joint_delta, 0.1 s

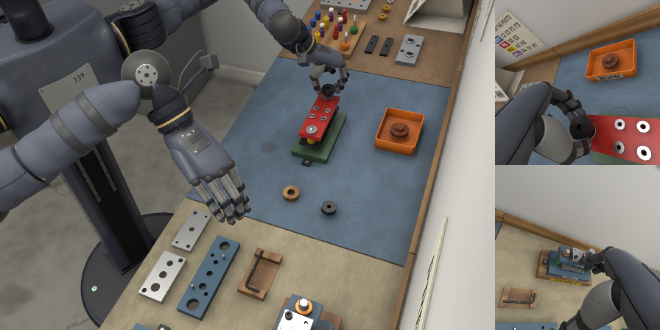R joints 103 10 -76 85 -115 97 -110, 573 37 312, 0 0 -100, 100 0 0, 96, tips 15 -12 123, 21 106 124, 4 106 125, -13 107 122, -28 104 102. L joints 103 101 -105 123 50 -83 81, 392 536 118, 0 0 -100, -55 -84 0, 30, tips 15 -24 124, 24 -69 125, 6 -69 125, -10 -43 56, -22 -42 51. Torso joints 712. Camera 1002 -218 915, -54 40 -74, 68 73 -10

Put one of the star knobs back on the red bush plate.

R500500500499500500500500 L515562503485570648227485t502480495i499510498m499509497r500500500l500500500
